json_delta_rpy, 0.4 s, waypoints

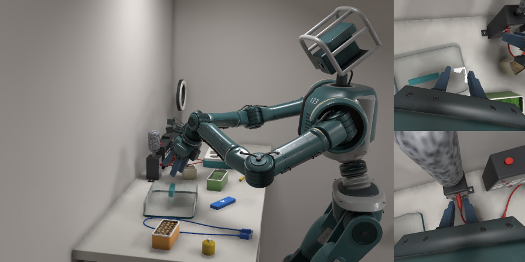R 657 22 74, 58 0 -81, -1 -100 -1, 22. L 581 181 94, 39 -15 -91, -34 -94 1, 40. Base. Camera 226 1821 666, 17 -95 -25, -98 -18 2

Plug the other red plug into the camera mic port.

{"right": {"position": {"x": -22.6, "y": -9.2, "z": 29.1}, "rotation": {"roll": -0.4, "pitch": -0.5, "yaw": 7.2}, "grip": 0.38}, "left": {"position": {"x": -0.2, "y": 0.1, "z": 0.4}, "rotation": {"roll": 0.2, "pitch": 0.2, "yaw": 0.0}}, "base": {"forward": -0.5, "left": -0.3, "turn_left": 0.0}}
